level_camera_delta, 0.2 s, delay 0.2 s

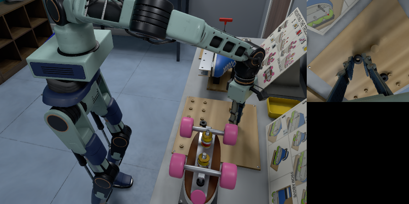R 286 647 673, 1 100 0, -67 0 -74, 26. Base. Camera 684, -3 63 78, 100 4 0

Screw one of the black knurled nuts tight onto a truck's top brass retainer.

R483426471500500500474 B500500500
